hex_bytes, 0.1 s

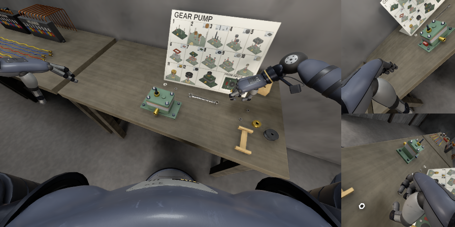R 326 460 358, 0 100 -2, -100 0 3, 13, tips 18 27 107, 17 67 108, 7 43 74, -10 40 66, -21 39 59. L -391 312 291, 0 100 0, -52 0 -86, 96, tips 15 12 123, 21 -106 124, 4 -106 125, -13 -107 122, -28 -104 102. Base. Head 1 58. Camera 1405, 0 85 52, 100 0 0

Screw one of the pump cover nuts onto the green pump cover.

8016F68697F97EF7D6DCC800800800800800800800800800800800800800800800800800800800800800000800800800800800800800800800800800800800800800800800800800800
